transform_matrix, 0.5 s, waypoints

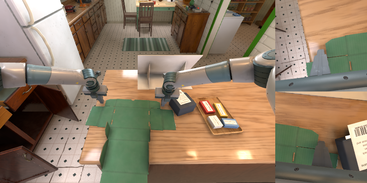R 674 -123 27, 25 1 -97, 1 -100 0, 0. L 673 282 27, 25 0 -97, 1 -100 0, 0. Base. Camera 139 6 661, 71 5 -70, 7 -100 0
right matrix: 0.969 0.008 0.245 0.674 0.007 -1.000 0.005 -0.123 0.245 -0.003 -0.969 0.027; gripper: 0.000
left matrix: 0.969 0.006 0.247 0.673 0.006 -1.000 0.002 0.282 0.247 0.000 -0.969 0.027; gripper: 0.000
base: 0.000 0.000 0.000

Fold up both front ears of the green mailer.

right matrix: 0.969 0.008 0.245 0.677 0.007 -1.000 0.005 -0.121 0.245 -0.004 -0.969 0.012
left matrix: 0.969 0.006 0.248 0.675 0.006 -1.000 0.002 0.274 0.248 0.000 -0.969 0.012
